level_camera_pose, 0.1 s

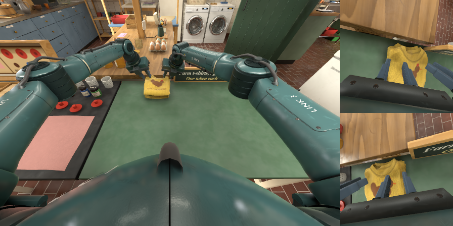R -11 373 603, -28 84 46, 96 25 12, 32. L -139 374 600, 27 89 36, 96 -25 -10, 32. Base. Head 0 50. Camera 464, 0 77 64, 100 0 0
R497593401472584546596525512032 L465593400527589536596475490032 B500500500 E500500

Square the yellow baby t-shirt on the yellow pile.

R497595401472585545596525512032 L464595400
